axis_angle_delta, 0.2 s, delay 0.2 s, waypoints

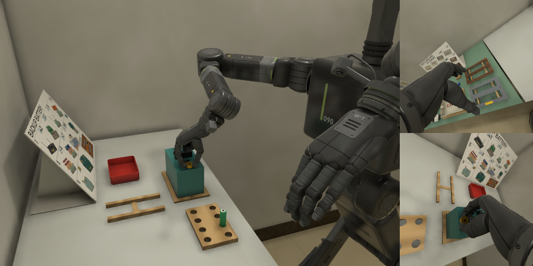R 415 -241 121, -1 0 -100, 79 -61 -1, 16, tips 16 30 124, 24 60 125, 6 62 125, -10 41 57, -21 40 52. L 418 283 339, 0 0 -100, -100 0 0, 96, tips 15 12 123, 21 -106 124, 4 -106 125, -13 -107 122, -28 -104 102. Base. Camera 751 561 627, -38 -82 -42, -91 42 0

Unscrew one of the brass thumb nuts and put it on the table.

right position: 0.0 0.0 0.0; rotation: 0.02 -0.03 1.00 14.0; gripper: 0.2; thumb: 0.1 2.1 -0.7; index: -0.2 -0.9 -0.4; middle: -0.1 -1.0 -0.5; ring: -0.1 0.1 -0.1; little: 0.0 0.0 0.0
left position: -0.1 -0.1 0.0; rotation: -0.94 -0.30 0.19 0.1
base: 0.0 0.0 0.0
